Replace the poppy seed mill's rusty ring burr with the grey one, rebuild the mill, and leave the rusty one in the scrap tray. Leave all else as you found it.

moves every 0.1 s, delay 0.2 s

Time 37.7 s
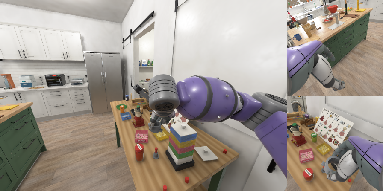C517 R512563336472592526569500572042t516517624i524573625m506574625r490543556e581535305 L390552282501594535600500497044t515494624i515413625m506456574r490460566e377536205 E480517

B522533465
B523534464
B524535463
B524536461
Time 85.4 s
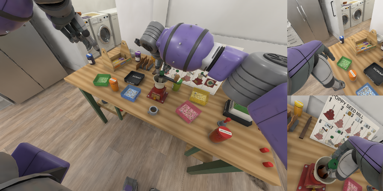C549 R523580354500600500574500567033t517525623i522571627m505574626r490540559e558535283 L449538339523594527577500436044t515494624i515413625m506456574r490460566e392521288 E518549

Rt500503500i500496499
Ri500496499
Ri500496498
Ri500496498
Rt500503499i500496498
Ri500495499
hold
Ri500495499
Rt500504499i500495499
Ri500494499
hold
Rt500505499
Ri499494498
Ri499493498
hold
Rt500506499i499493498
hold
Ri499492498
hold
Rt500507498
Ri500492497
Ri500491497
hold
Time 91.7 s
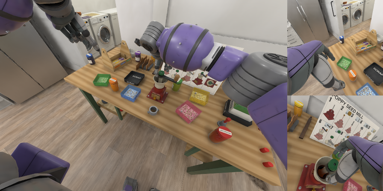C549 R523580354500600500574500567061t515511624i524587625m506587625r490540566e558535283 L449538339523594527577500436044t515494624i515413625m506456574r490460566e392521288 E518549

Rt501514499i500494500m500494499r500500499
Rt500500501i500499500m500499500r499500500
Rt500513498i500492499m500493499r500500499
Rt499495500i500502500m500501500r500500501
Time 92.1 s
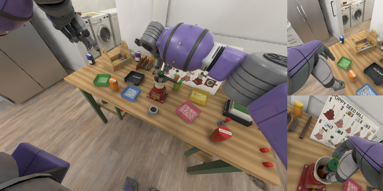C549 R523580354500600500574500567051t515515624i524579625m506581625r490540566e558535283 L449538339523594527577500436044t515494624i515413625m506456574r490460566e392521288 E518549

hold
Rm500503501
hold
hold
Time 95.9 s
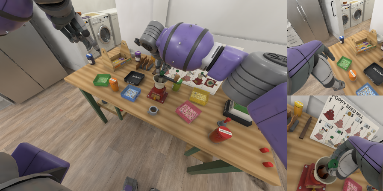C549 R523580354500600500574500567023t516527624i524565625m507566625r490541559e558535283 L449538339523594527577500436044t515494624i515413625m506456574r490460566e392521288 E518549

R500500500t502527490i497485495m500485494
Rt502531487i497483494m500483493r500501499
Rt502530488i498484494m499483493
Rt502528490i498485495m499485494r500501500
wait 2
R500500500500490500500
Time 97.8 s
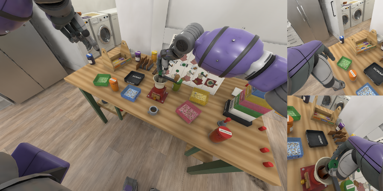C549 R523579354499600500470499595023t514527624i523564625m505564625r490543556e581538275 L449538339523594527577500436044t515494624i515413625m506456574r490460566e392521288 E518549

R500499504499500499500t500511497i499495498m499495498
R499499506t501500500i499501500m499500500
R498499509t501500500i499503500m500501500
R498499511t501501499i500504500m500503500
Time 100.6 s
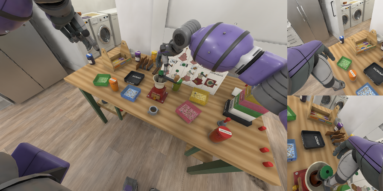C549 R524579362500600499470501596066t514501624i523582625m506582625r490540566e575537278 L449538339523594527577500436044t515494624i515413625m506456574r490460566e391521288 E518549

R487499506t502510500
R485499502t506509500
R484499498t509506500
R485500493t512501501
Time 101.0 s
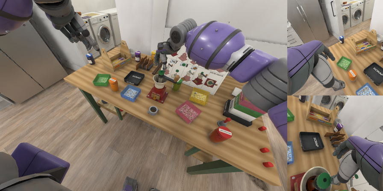C549 R520579366500600500470501595052t504515623i523582625m506582625r490540566e569536280 L449538339522594527577500436044t515494624i515413625m506456574r490460566e391521288 E518549

R489500488t513496501
R496500486t511492502
R504501487t506489501
R509501490t502490501
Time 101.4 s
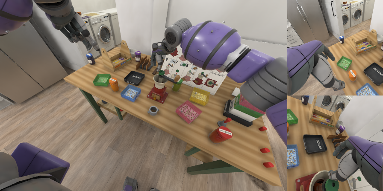C549 R516578363500600500470500595046t517521623i523582625m506582625r490540566e569536280 L449538339523594527577500436044t515494624i515413625m506456574r490460566e392521288 E518549

R512501494t498491500e513498494
R513500498t495492500
R510500500t493494500
Rt491498500
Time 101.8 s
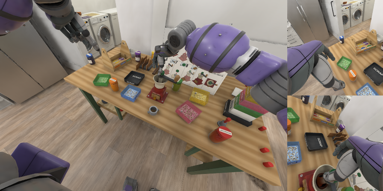C549 R519579359500600500470500596057t524511624i523582625m506582625r490540566e574537278 L449538339523594527577500436044t515494624i515413625m506456574r490460566e392521288 E518549

Rt491502500
Rt491504500
Rt492506500
Rt493507500
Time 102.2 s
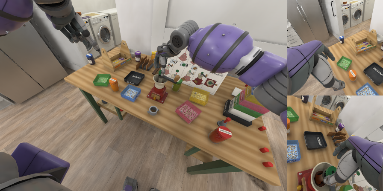C549 R521579359500600499470500596063t518505624i523582625m506582625r490540566e575537278 L449538339523594527577500436044t515494624i515413625m506456574r490460566e392521288 E518549

R502500502t495508500
Rt496510499
Rt497511499
Rt497512499
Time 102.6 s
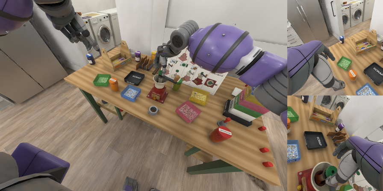C549 R521579359500600499470501596062t513505624i523582625m506582625r490540566e576537278 L449538339523594527577500436044t515494624i515413625m506456574r490460566e392521288 E518549

Rt498512500
R502499504t499513500
R506499507t499514500
R509499511t500515499
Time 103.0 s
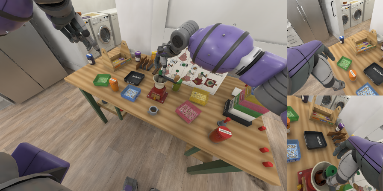C549 R521579359500600499470501596061t513506624i523582625m506582625r490540566e576537278 L449538339523594527577500436044t515494624i515413625m506456574r490460566e392521288 E518549

R507499514t500516499
R500499514t502516499
R493499512t505511500
R489499510
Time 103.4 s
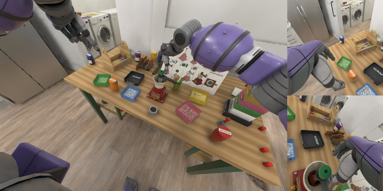C549 R524579363500600499470501596053t510514624i523582625m506582625r490540566e574537278 L449538339523594527577500436044t515494624i515413625m506456574r490460566e391521288 E518549

R486499506t506502500
R485499501t506498501
R486500496t505494501
R489500492t503492501
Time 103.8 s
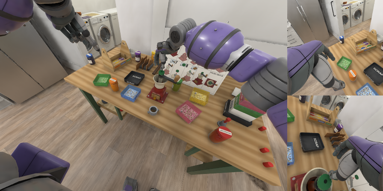C549 R520579366500600499470501595044t514523623i523582625m506582625r490540566e569536280 L449538339523594527577500436044t515494624i515413625m506456574r490460566e392521288 E518549

R493500488t502490501
R499500487t500489500
R506500489t498490500
R510501491t496490500
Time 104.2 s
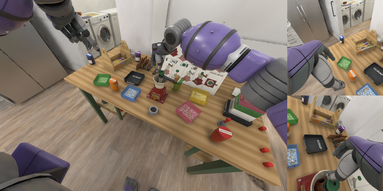C549 R516578362500600500470500595049t519518624i523582625m506582625r490540566e569537280 L449538339523594527577500436044t515494624i515413625m506456574r490460566e392521288 E518549

R514501496t495491500e513498494
R516500500t494494500
R516500506t492497500
R513500510t491501500
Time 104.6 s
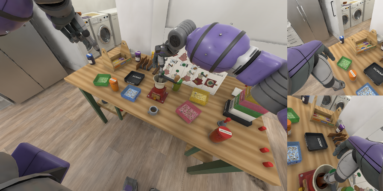C549 R520579359500600500471500596060t521507624i523582625m506582625r490540566e574537278 L449538339523594527577500436044t515494624i515413625m506456574r490460566e392521288 E518549

R509500513t492505500
R503500513t494509500
R496500512t497511500
R490499510t501510500
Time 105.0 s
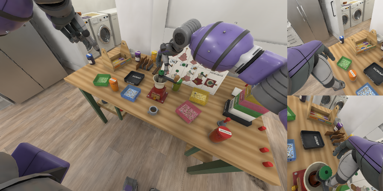C549 R524579363500600499470501596064t510504624i523582625m506582625r490540566e573536279 L449538339523594527577500436044t515494624i515413625m506456574r490460566e391521288 E518549

R487499506t504510500
R484499501t507509500
R484500495t510506501
R486500491t513501501
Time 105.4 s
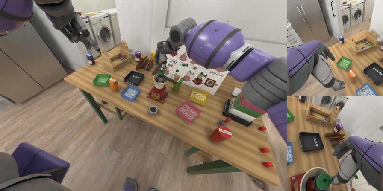C549 R520579366500600499470501595052t505515623i523582625m506582625r490540566e568536280 L449538339522594527577500436044t515494624i515413625m506456574r490460566e391521288 E518549

R491500487t513494502
R498501486t510490501
R505502488t505489501
R510501491t501490500
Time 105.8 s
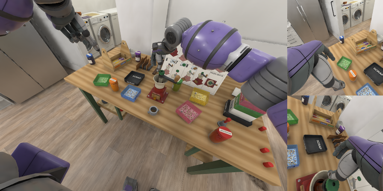C549 R516578362500600500470500595047t518520624i523582625m506582625r490540566e569536280 L449538339523594527577500436044t515494624i515413625m506456574r490460566e392521288 E518549

R512500495t498492500
R514500500t494493500e510497496
R515500505t492495500
R514499509t491499500
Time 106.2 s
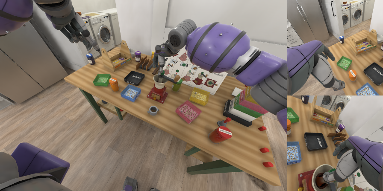C549 R520578359500600500470500596060t524508624i523582625m506582625r490540566e575536278 L449538339523594527577500436044t515494624i515413625m506456574r490460566e392521288 E518549

R510499513t490504500
R503500514t490509500
R495500513t493512500
R489500510t497513500
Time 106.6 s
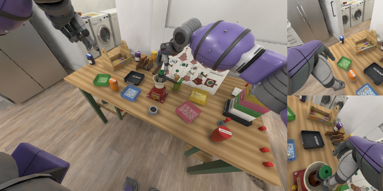C549 R524578362500600499471501596066t515501624i523582625m506582625r490540566e574536278 L449538339523594527577500436044t515494624i515413625m506456574r490460566e391521288 E518549

R486499506t502512501
R484499501t506510501
R484500496t509506501
R486500491t512502501
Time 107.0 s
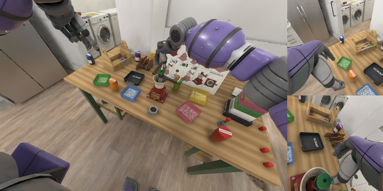C549 R521578366500600499470501595054t505513623i523582625m506582625r490540566e569536280 L449538339522594527577500436044t515494624i515413625m506456574r490460566e391521288 E518549

R490500487t513496501
R497501486t511490501
R505502488t506488501
R510501491t502489501
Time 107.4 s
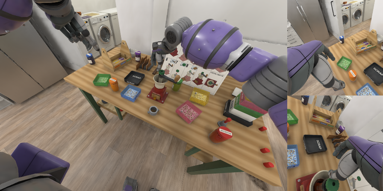C549 R516578362500600500470500595045t517523624i523582625m506582625r490540566e569536280 L449538339523594527577500436044t515494624i515413625m506456574r490460566e392521288 E518549

R513500495t498490500
R513500498t494491500
hold
Rt491498500
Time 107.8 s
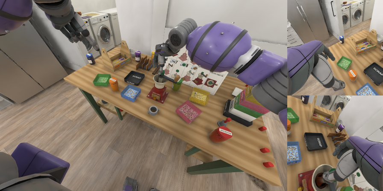C549 R520578359500600500471500596057t525510624i523582625m506582625r490540566e575536278 L449538339523594527577500436044t515494624i515413625m506456574r490460566e392521288 E518549

Rt490501500
Rt491503500
Rt492505500
Rt494507500
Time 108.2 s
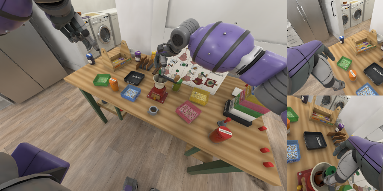C549 R521578359500600499471501596063t517504624i523582625m506582625r490540566e576536278 L449538339523594527577500436044t515494624i515413625m506456574r490460566e392521288 E518549

Rt497508500
Rt500509500
Rt502509500
R499500502t503510500
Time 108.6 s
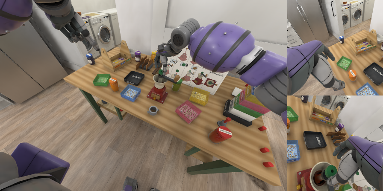C549 R521578359500600499470501596061t510506624i523582625m506582625r490540566e576536278 L449538339523594527577500436044t515494624i515413625m506456574r490460566e392521288 E518549

R503500505t504511500
R507500508t505511500
R506500511t505512500
R502500513t506512500e492496503
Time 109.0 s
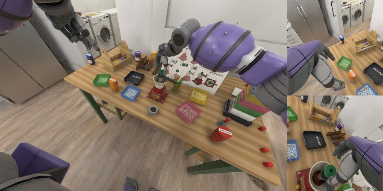C549 R523578360500600499470501596059t511508624i523582625m506582625r490540566e576537278 L449538339523594527577500436044t515494624i515413625m506456574r490460566e392521288 E518549

R495499512t507509500
R490499510t507505500
R487501506t507500500
R485500503t506496500
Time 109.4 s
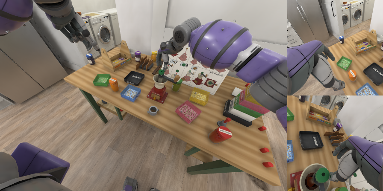C549 R524578364500600499470501595048t513520624i523582625m506582625r490540566e573536279 L449538339523594527577500436044t515494624i515413625m506456574r490460566e392521288 E518549

R485500497t504493501
R487500493t502491501
R492501490t499490501
R497501488t498490500
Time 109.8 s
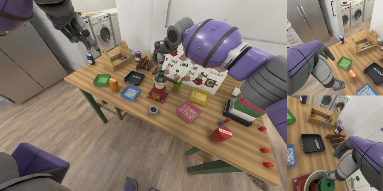C549 R518578365500600499470501595048t520520624i523582625m506582625r490540566e568535280 L449538339523594527577500436044t515494624i515413625m506456574r490460566e392521288 E518549

R505500486t496492500
R512500486t495494500
R516500485t494496500
R515500485t494500500
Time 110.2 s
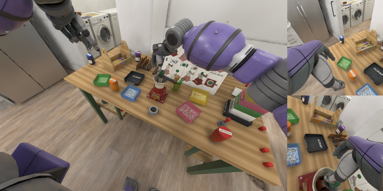C549 R518578360500600500471500596058t520509624i523582625m506582625r490540566e572536279 L449538339523594527577500436044t515494624i515413625m506456574r490460566e392521288 E518549

R509500490t497502500
R504500496t500504500
hold
R500500500
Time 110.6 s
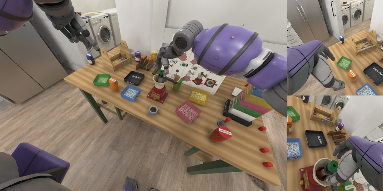C549 R522578355500600500470500596059t514508624i523582625m506582625r490540566e579537275 L449538339523594527577500436044t515494624i515413625m506456574r490460566e391521288 E518549

Ri500498501m500498500
R500500499t500505500i500495501m500495500
R501500499
R501500499t500505500i500495500m500495500
Rt500504500i500494500m500495500
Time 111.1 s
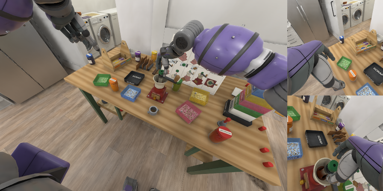C549 R523578354500600500470500595054t515512624i523580626m506580625r490540566e580537275 L449538339523594527577500436044t515494624i515413625m506456574r490460566e392521288 E518549

Rt500504500i500494500m500495500
Rt500504500i500494500m500495500
Rt500504500i500494500m500495500
Rt500504500i500493500m500495500
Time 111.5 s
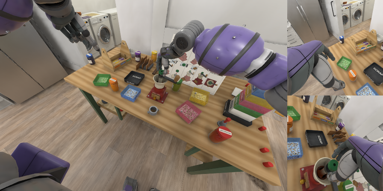C549 R523578354500600500470500595041t515518624i523573626m506574625r490540566e580537275 L449538339523594527577500436044t515494624i515413625m506456574r490460566e392521288 E518549

Rt500505500i500493500m500495500
Rt500505500i500493500m500495500
Rt500502500i500498499m500495500
Rt500500499i500499499m500495500
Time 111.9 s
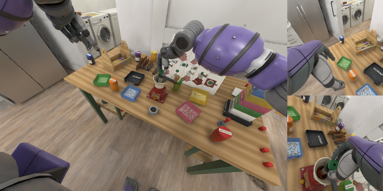C549 R523578354500600500470500595029t515522625i523565626m506567625r490540566e580537275 L449538339523594527577500436044t515494624i515413625m506456574r490460566e392521288 E518549

Rt501508498i500494498m500498499
Rt501516497i499490498m500496498r500500497
Rt501517497i499490498m500495497
Rr500500497
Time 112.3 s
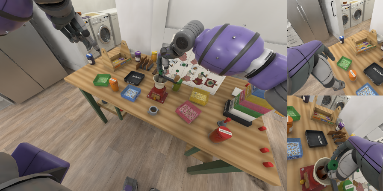C549 R523578354500600500470500595027t515522624i524564626m506564626r490540566e580537275 L449538339523594527577500436044t515494624i515413625m506456574r490460566e392521288 E518549

Rm500493497r500500497
Rt502516496i498490497
Rr500500497
R501499500500493500500t503517496r500501497e502497499
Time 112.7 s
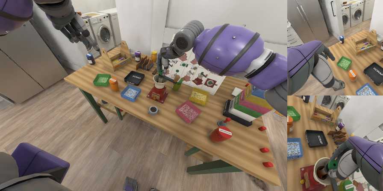C549 R523578354500600500470500595025t514524624i524563626m506565625r490540562e580537275 L449538339523594527577500436044t515494624i515413625m506456574r490460566e392521288 E518549

R500497500500486500500
R500497500500488500500t503518495i498489496m500492497r500501498
Rt502520495i498488496r500501498
hold
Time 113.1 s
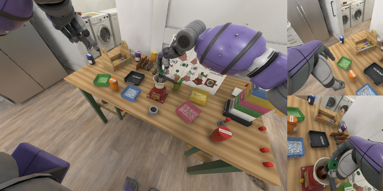C549 R523578354500600500461500592025t515524624i524563626m506565625r490541558e581536275 L449538339523594527577500436044t515494624i515413625m506456574r490460566e392521288 E518549

Rt503520494m499491496r500501499
Rt503521494
R500495500
R500490500
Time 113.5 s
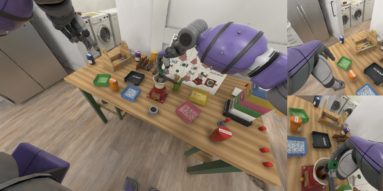C549 R523578354500600499457501590024t515525624i524563626m507565625r490542556e581536275 L449538339523594527577500436044t515494624i515413625m506456574r490460566e392521288 E518549

R497489495499502503500
R492492489497504506500
R488499482496507509500
R484505477496510511500
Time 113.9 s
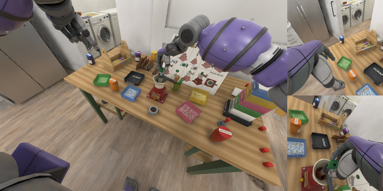C549 R522574353498600499458500591024t515525624i524563626m506564625r490543556e581535275 L449538339523594527577500436044t515494624i515413625m506456574r490460566e392521288 E518549

R483511475496513512500
R482514475496514512500e511513492
R483518476497516510500
R485519478498517507500
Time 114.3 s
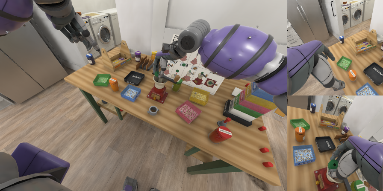C549 R515576344483598495471500596024t515525624i524563626m506564625r490543556e585539272 L449538339523594527577500436044t515494624i515413625m506456574r490460566e392521288 E518549

R485521481499517505500
R486523483500517503500
R486525485500518501500
R487525488500518500500
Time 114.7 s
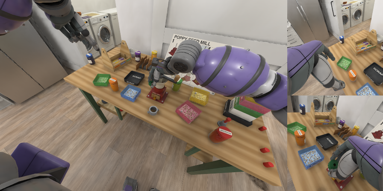C549 R508584335471596498495500600024t515525624i524563626m506564625r490543556e587545269 L449538339523594527577500436044t515494624i515413625m506456574r490460566e392521288 E518549

R487527490499518498500
R487527492499518495500
R487529495498517493500e467512512
R486532498497516491500e462511512
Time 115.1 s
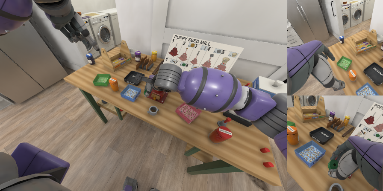C549 R502595330471596506521500598024t515525624i524563626m506564625r490543556e580554271 L449538339523594527577500436044t515494624i515413625m506456574r490460566e392521288 E518549

R488533502496514489500e459510510
R488535503494513488500e456511509
R491533503494511489500e459509506
R494529502494509490500
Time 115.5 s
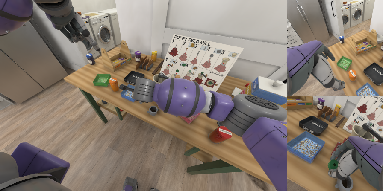C549 R497608329485599507544500590024t515525624i524563626m506564625r490543556e565560276 L449538339523594527577500436044t515494624i515413625m506456574r490460566e392521288 E518549

R497521502497505493500
R499517500499502497500e489511497
R500509500e497509496
R501503500e500504498
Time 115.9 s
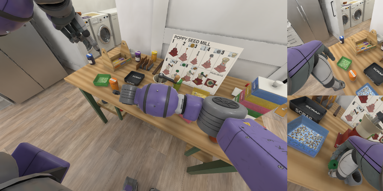C549 R495621330500600500555500583024t515525624i524563626m506564625r490543556e550563278 L449538339523594527577500436044t515494624i515413625m506456574r490460566e392521288 E518549

hold
hold
Rt503518496i498489497m500493498
Rt501507499i499495499m500497499
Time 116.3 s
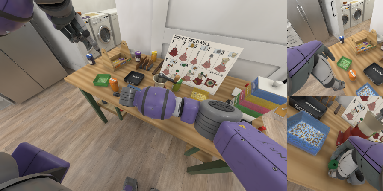C549 R495623330500600500556500583024t515525624i524563626m506564625r490543556e549566277 L449538339523594527577500436044t515494624i515413625m506456574r490460566e392521288 E518549

Rt500499500i500501500m500501500
Rt500499500
Rt500499500i500502500m500502500
Rt500498500i500502500m500502500
